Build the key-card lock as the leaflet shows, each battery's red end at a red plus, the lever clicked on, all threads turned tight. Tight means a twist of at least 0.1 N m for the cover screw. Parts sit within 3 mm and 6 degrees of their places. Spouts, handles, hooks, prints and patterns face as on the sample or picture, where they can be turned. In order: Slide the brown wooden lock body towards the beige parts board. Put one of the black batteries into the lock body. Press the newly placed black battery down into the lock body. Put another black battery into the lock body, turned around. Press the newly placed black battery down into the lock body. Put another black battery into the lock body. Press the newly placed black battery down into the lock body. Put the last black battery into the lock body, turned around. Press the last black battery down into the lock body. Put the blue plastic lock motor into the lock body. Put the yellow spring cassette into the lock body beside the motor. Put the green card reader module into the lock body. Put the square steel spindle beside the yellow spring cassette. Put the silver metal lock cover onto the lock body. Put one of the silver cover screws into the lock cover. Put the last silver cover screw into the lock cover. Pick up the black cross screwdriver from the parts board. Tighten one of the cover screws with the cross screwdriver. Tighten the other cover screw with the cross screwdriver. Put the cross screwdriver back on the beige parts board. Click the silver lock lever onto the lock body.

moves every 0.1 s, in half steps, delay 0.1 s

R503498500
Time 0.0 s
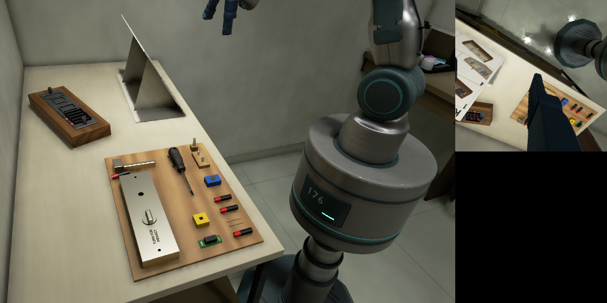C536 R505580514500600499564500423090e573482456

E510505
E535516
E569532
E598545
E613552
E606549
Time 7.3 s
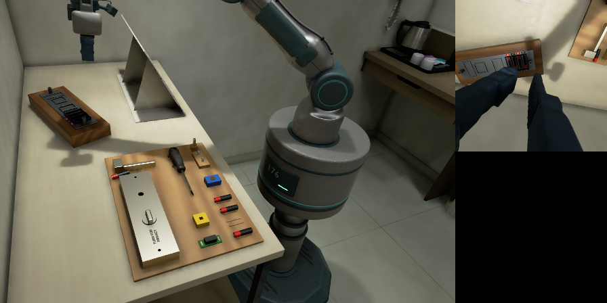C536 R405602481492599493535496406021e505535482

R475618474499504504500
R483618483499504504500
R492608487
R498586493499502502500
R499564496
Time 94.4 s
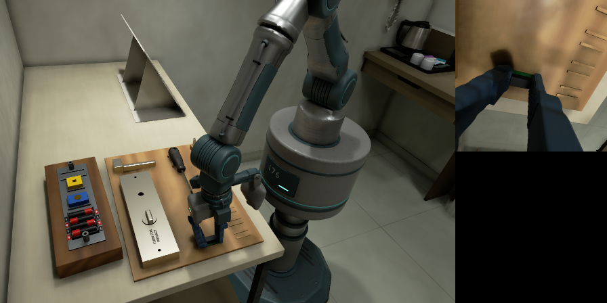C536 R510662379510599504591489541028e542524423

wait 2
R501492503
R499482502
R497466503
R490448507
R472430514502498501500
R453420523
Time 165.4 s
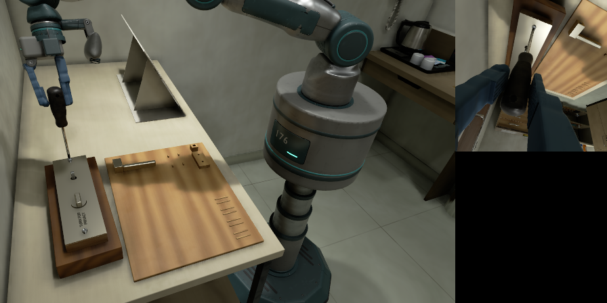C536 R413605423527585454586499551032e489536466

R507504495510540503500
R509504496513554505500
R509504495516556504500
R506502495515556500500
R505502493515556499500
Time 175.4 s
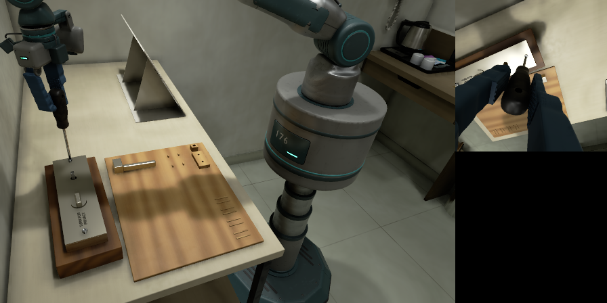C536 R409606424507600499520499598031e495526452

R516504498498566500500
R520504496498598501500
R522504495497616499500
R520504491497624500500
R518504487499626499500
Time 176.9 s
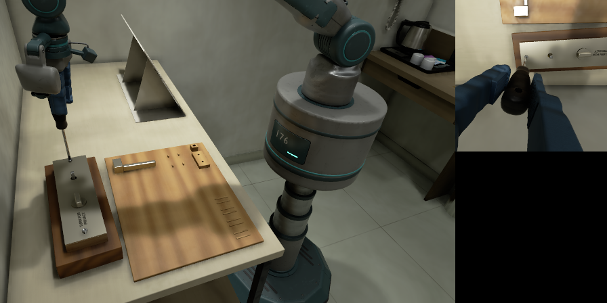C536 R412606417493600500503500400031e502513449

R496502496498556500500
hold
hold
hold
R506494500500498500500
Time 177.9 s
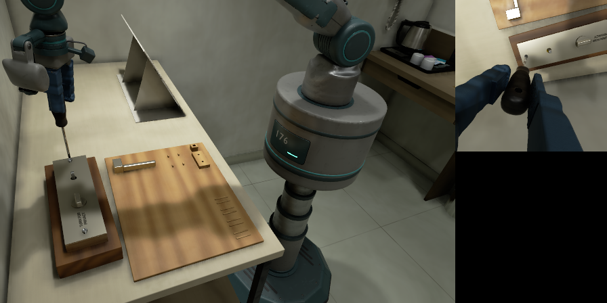C536 R412604416492600500501500400031e503512448

R515498514502378498500
R512498514503374499500
R509496517501374498500
R505496518500376500500
R501496519500376500500
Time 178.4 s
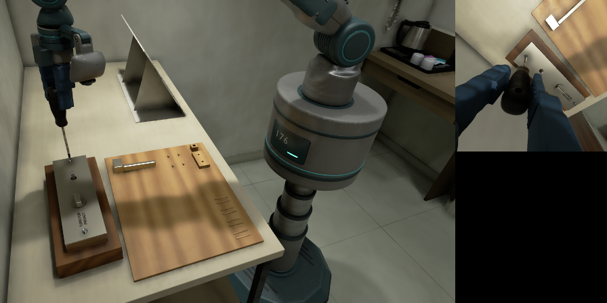C536 R414604420497600494588499453031e503510452

R498496516502374499500
R494496513502374500500
R491498512502374500500
R489498509500374500500
R487498507500378500500
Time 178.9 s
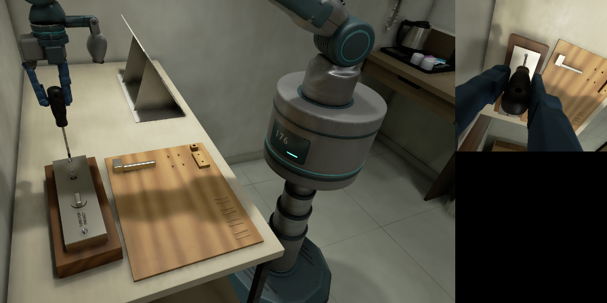C536 R412604424505600495582499558031e499516454

R489498504500390500500
R493496500501410502500
R497500499501446502500
R502506499
R504510501
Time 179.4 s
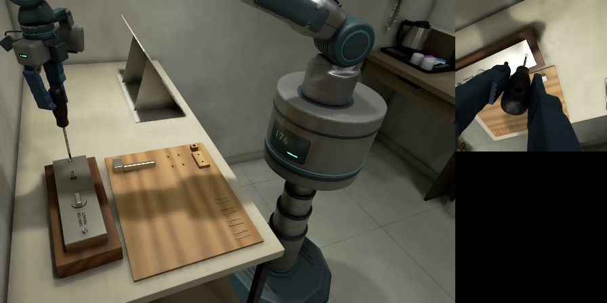C536 R409605424507600499520499598031e495525452

R504510501498506500500
R510506500498532500500
R514506499500566500500
R520504496500598500500
R522504494497616499500
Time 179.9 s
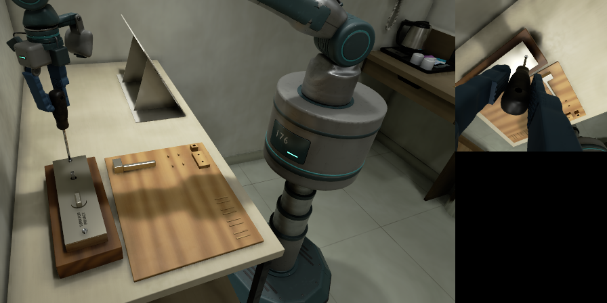C536 R410606425505600497549500587031e496522453

R521504492497624500500
R518504489499626499500
R516504484498626499500
R512504483498626499500
R508502483496626500500
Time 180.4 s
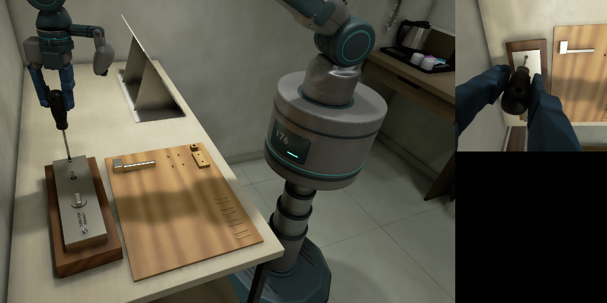C536 R414606422499600494600501498031e501513453

R504502481496628499500
R500502483498628501500
R498502482498626501500
R494502486497626500500
R490502489497624501500
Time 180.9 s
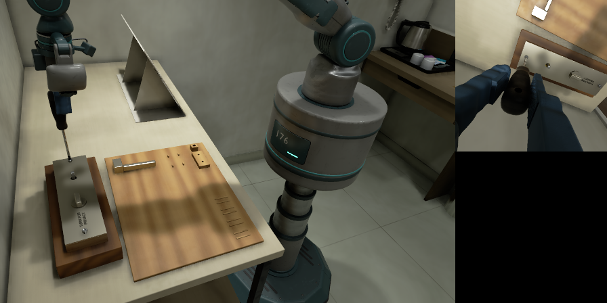C536 R413606418493600498544501410031e503511450

R490502492497612501500
R493502495498592502500
R498502498498554502500
R502502500500522500500
hold
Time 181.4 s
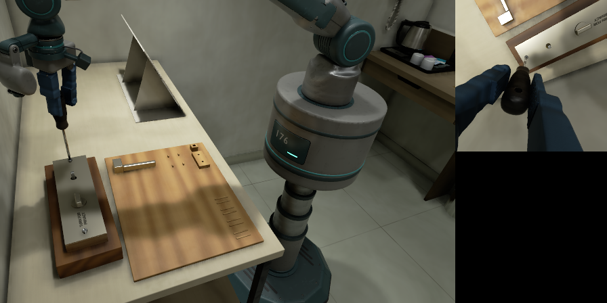C536 R411606416493600502471500404031e501515447

hold
hold
R504494501500496500500
R506488500500488500500
R509484501500466500500
R514484504500438500500
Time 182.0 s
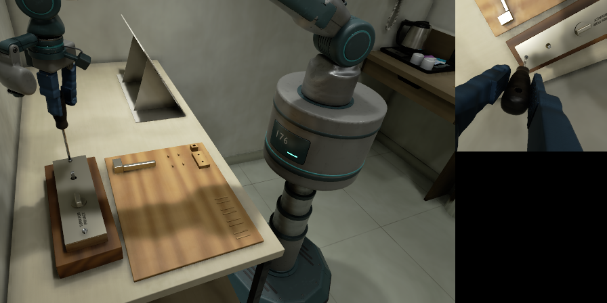C536 R411606416493600502472500404031e502515447

R516488507500408498500
R517492511502388498500
R515498514502378498500
R512498514500374500500
R509496517500374500500
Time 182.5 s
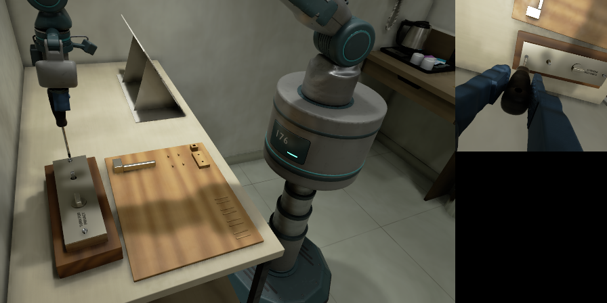C536 R413604418494600497541500409031e503510450

R506496520501374499500
R502496518502374499500
R498498516502376499500
R492496513500376500500
R491498514502374500500
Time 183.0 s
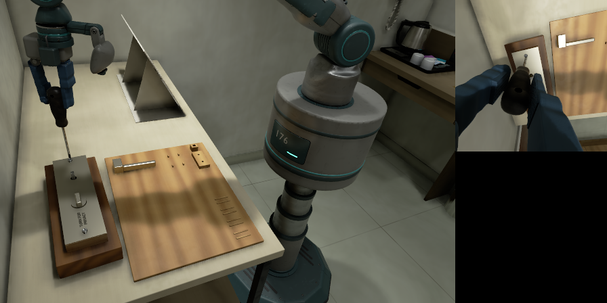C536 R414604422500600493600500496031e501512453

R489496509502374501500
R488496505500378500500
R489496501500390500500
R490498500500410500500
R497502499501446502500
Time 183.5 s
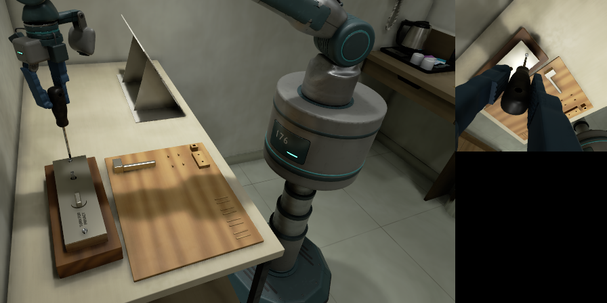C536 R410604424507600497543500590031e496522453

R502506499
R504508501
R504510501498506500500
R509508502498532500500
R516504500498566498500
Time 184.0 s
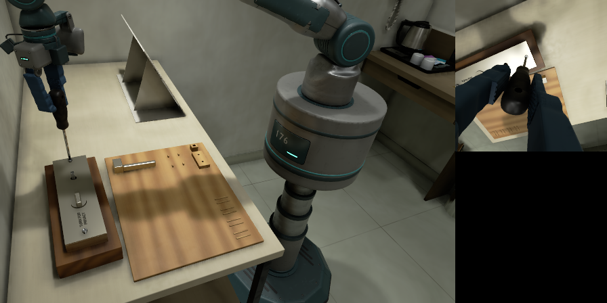C536 R409606424506600499521500598031e495525452

R520504496498598501500
R522504494499616498500
R520504491499624498500
R519504488499626499500
R516504484498626499500
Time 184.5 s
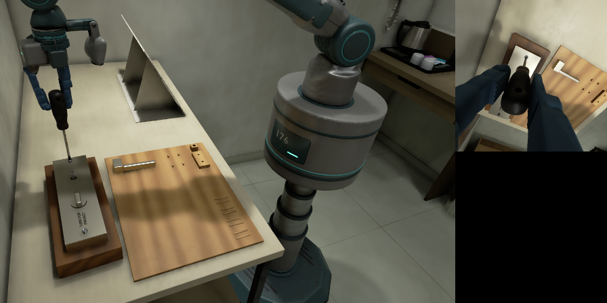C536 R412606424503600495580501560031e499516453

R512504483496626499500
R508504483496628500500
R506504481496628501500
R501504480498626501500
R498504482498626501500
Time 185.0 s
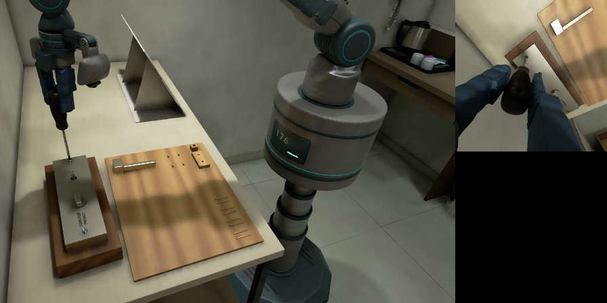C536 R414607420496600495584501446031e503511452

R493504487497628500500
R490502489497626501500
R492502493497610501500
R493504495498590502500
R498502498498556502500
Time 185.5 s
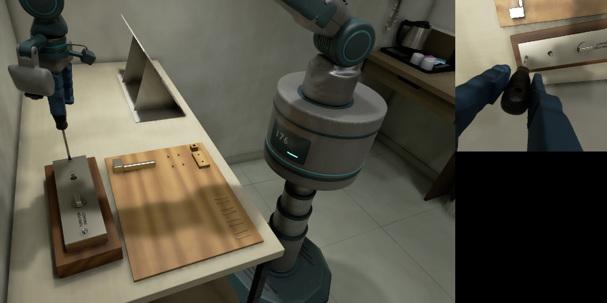C536 R412607416493600501494501400031e502514448

hold
hold
hold
R504496501499496498500
R506488500499488498500
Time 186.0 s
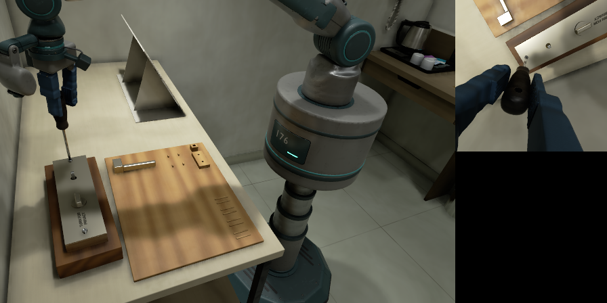C536 R411607416493600502470500405031e501515447

R509484501500466500500
R514482504500440500500
R516490509500408500500
R517494511500388498500
R515498514502378498500
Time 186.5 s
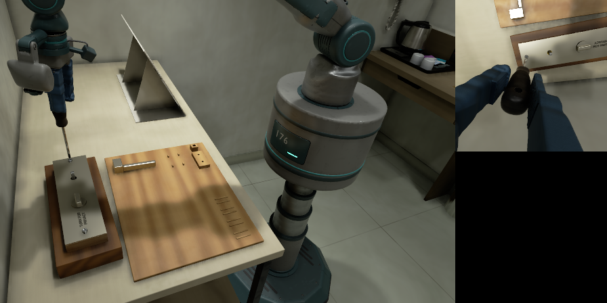C536 R412604417493600499510500401031e503511449

R512496514503376499500
R509496517501374498500
R505496518500374500500
R500496517500374500500
R498496516502374499500
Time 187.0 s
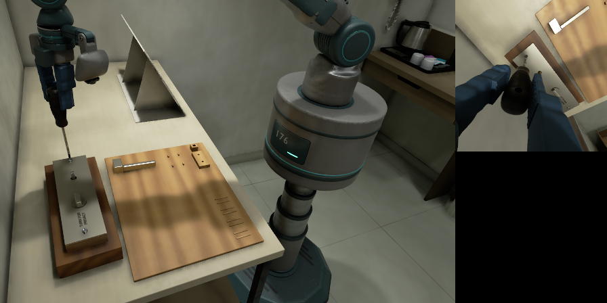C536 R414605421498600494593500463031e503510453

R494496513502374500500
R491498511502376500500
R487496509500376500500
R487498507500378500500
R487498502500390500500
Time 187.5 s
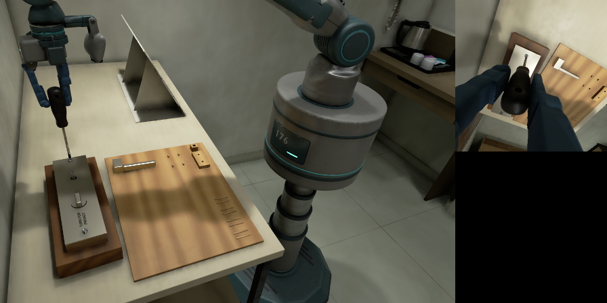C536 R412604424505600495575500566031e498518453

R492498499501410502500
R497500499501446502500
R502506499
R504510501498496500500
R506510501498504500500
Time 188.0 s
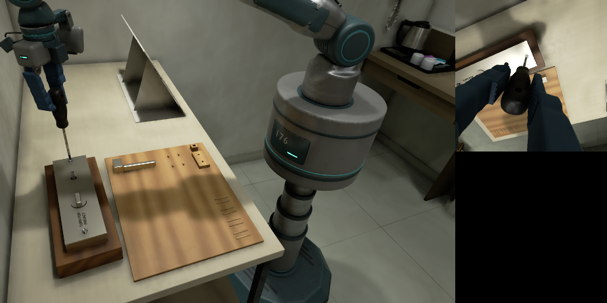C536 R409605424506600499520500598031e495525452

R510506500498532500500
R516504499500568500500
R520504496498598499500
R520504495497616499500
R520504491497624500500
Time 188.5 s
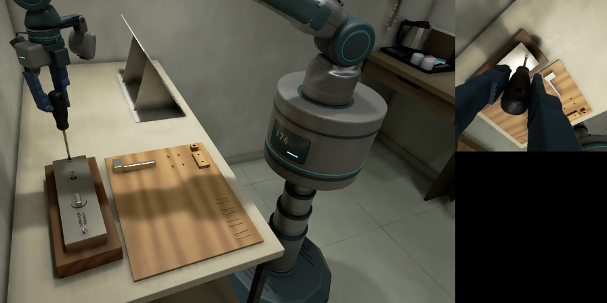C536 R411606424504600497557500582031e497520453

R519504488497626500500
R516504484498628499500
R512504483496628499500
R508504483496628500500
R506504481496626501500
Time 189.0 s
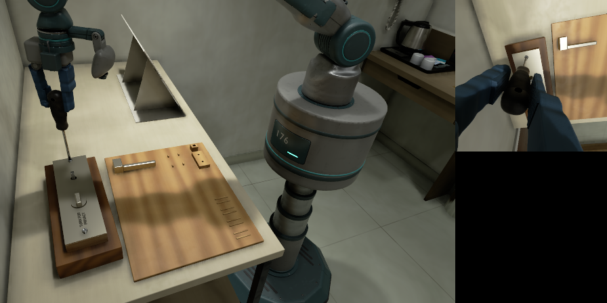C536 R414607421498600494599501487031e502512452

R502504482498626501500
R498504482497626499500
R494504486497628500500
R491504487497626501500
R492504493497612501500
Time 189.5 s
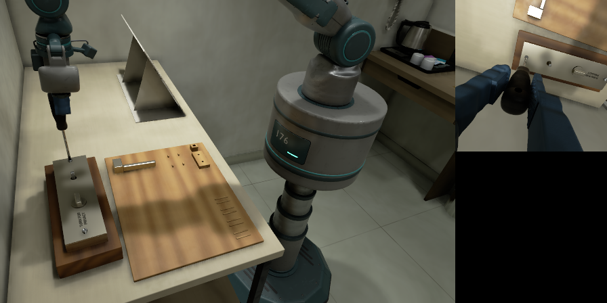C536 R413607417493600499533501406031e503512449

R493504495498590502500
R498504498498554500500
hold
R504504501498506501500
hold
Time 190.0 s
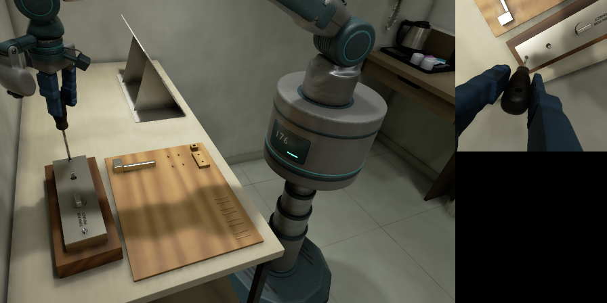C536 R411607416493600503471501404031e501516447

hold
hold
R504496501499496498500
R506488500499488498500
R509484501500466500500
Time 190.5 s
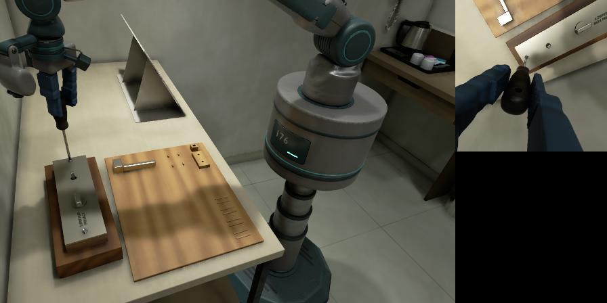C536 R411607416493600503471500404031e501516447

R514482504500438500500
R516490509500408500500
R517494511500388498500
R515498512502378498500
R512496514503374499500
